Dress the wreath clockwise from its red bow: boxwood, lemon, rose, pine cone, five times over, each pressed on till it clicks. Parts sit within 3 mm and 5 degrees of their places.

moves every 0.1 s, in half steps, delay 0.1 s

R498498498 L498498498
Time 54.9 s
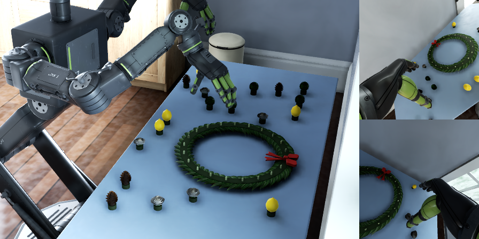C530 R522676592500600500588500453096t515488623i521606624m504606625r487607622l472604602e441664569 L512668699500600500412500547096t515512623i521394624m504394625r487393622l472396602e470639782

hold
Li501500500r500511501l500502501
Li502500500m501500500r500542494l502524507
Lm502500500r502564467l506554496
Li502500500r503552448l507562468
Lr502525456l504539454
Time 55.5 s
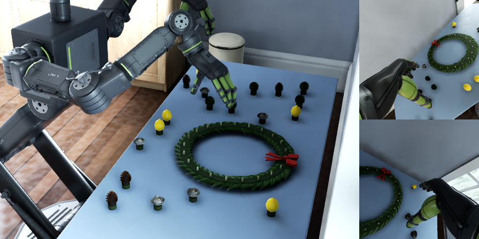C530 R522676592500600500588500453096t515488623i521606624m504606625r487607622l472604602e442664569 L512668699500600500412500547096t515512623i523395624m505394625r488436614l474422609e470639782

Ll502512462
Lr500500495
Lr500499495l501499494
Lr500500498 B504499496
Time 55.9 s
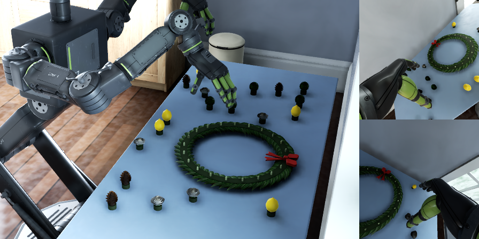C530 R522676592500600500588500453096t515488623i521606624m504606625r487607622l472604602e442664569 L512668699500600500412500547096t515512623i524395624m506394625r490461571l479461562e470639782

Lr500500498l500500499 B515495487
R499500496 L499498496r500500498 B529490475
Lr500500498 B541485466
B547483461
